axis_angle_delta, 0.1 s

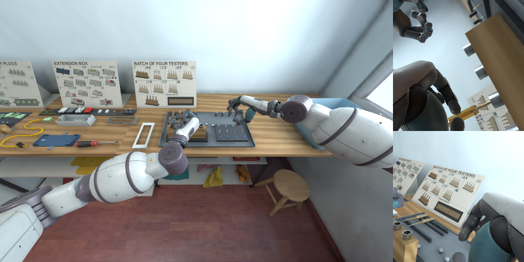R 728 -170 143, 14 52 -84, 84 39 38, 10, tips 24 37 133, 26 80 135, 8 54 93. L 723 77 169, 88 48 2, -47 87 -12, 0, tips 25 -42 133, 28 -70 135, 9 -56 79. Base. Head 0 45. Camera 231 0 546, 71 0 -71, 0 -100 0

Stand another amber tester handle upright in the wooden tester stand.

right gripper: 1.0; thumb: 0.0 0.0 0.0; index: 0.0 0.0 0.0; middle: 0.0 0.0 -0.1
left position: 0.0 0.0 -0.6; gripper: 0.0; thumb: 0.1 -0.7 -0.3; index: 0.1 0.8 -0.5; middle: 0.0 0.0 0.0
base: 0.0 0.0 0.0
